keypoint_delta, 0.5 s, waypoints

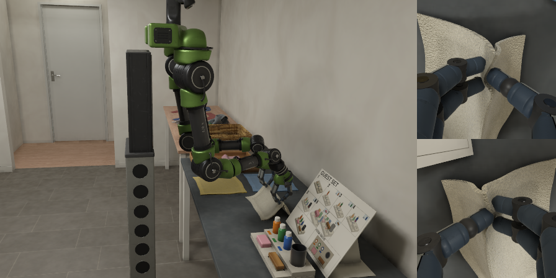R 368 745 1559, 0 100 0, -99 0 -11, 0, tips 0 -2 141, 12 13 145, -12 13 145. L 329 742 1753, 0 100 1, 96 0 29, 0, tips 0 9 146, 12 -9 146, -12 -8 147. Base. Camera 1632, 1 28 96, 100 -3 0

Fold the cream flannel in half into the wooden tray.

R501427500500500500500500500t500512494i500488495m500488496 L501427500500500500500500500t500478488i500516492m500517492 B500500500
